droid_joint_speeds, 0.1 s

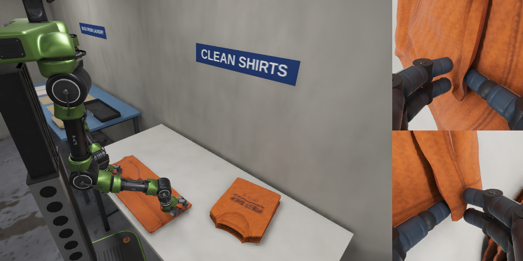R joints 14 -12 83 2 -67 -28, 449 -263 33, 69 16 -71, 69 16 70, 11, tips 0 -15 144, 12 13 146, -12 13 146. L joints -74 -33 97 -6 -67 118, 197 180 36, 54 48 -69, -52 -46 -72, 11, tips 0 15 144, 12 -13 146, -12 -13 146. Torso joints 820. Base. Camera 108 -1086 1017, 40 77 -50, 89 -46 -1

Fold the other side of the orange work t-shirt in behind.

[0.04, -0.01, 0.02, 0.00, -0.01, -0.04, 0.73, 0.000, 0.019, 0.000, 0.000, -0.020, -0.005, 0.000, -0.012, 0.000, -0.16, -0.01, 0.02, 0.01, -0.03, 0.15, 0.73, 0.000, -0.015, -0.008, 0.000, 0.024, 0.004, 0.000, 0.023, -0.005, 0.000, 0.000, 0.000, 0.00]
